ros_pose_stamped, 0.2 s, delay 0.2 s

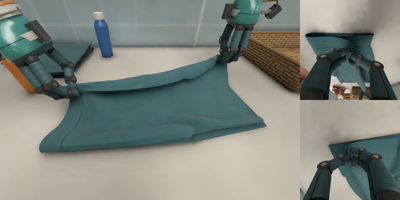R 569 -230 80, 0 -1 -100, -100 0 0, 0, tips 0 -6 143, 12 8 145, -12 7 145. L 430 183 64, 0 -32 -95, 100 1 -1, 0, tips 0 7 142, 12 -10 145, -12 -10 145. Base. Head 0 42. Camera 192 0 245, 74 0 -67, 0 -100 0
right_pose: {position: {x: 0.5686, y: -0.2299, z: 0.0801}, orientation: {x: 0.709, y: -0.705, z: 0.005, w: 0.003}}
right_gripper: {position: 0.0000}
right_thumb: {thumb_x: 0.0000, thumb_y: -0.0064, thumb_z: 0.1426}
right_index: {index_x: 0.0115, index_y: 0.0078, index_z: 0.1450}
right_middle: {middle_x: -0.0115, middle_y: 0.0074, middle_z: 0.1453}
left_pose: {position: {x: 0.4295, y: 0.1833, z: 0.0636}, orientation: {x: 0.695, y: 0.700, z: -0.118, w: 0.115}}
left_gripper: {position: 0.0005}
left_thumb: {thumb_x: 0.0000, thumb_y: 0.0075, thumb_z: 0.1421}
left_index: {index_x: 0.0115, index_y: -0.0098, index_z: 0.1451}
left_middle: {middle_x: -0.0115, middle_y: -0.0104, middle_z: 0.1450}
base: {forward: 0.0000, left: 0.0000, turn_left: 0.000}
head: {pan: -0.002, tilt: 0.734}

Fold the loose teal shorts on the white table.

right_pose: {position: {x: 0.5736, y: -0.2297, z: 0.0733}, orientation: {x: 0.708, y: -0.706, z: 0.007, w: 0.001}}
right_thumb: {thumb_x: 0.0000, thumb_y: 0.0122, thumb_z: 0.1323}
right_index: {index_x: 0.0115, index_y: -0.0078, index_z: 0.1377}
right_middle: {middle_x: -0.0115, middle_y: -0.0096, middle_z: 0.1370}
left_pose: {position: {x: 0.4301, y: 0.1830, z: 0.0619}, orientation: {x: 0.694, y: 0.700, z: -0.124, w: 0.118}}
left_gripper: {position: 0.0000}
left_thumb: {thumb_x: 0.0000, thumb_y: -0.0098, thumb_z: 0.1327}
left_index: {index_x: 0.0115, index_y: 0.0068, index_z: 0.1372}
left_middle: {middle_x: -0.0115, middle_y: 0.0050, middle_z: 0.1376}
base: {forward: -0.0001, left: 0.0000, turn_left: 0.000}
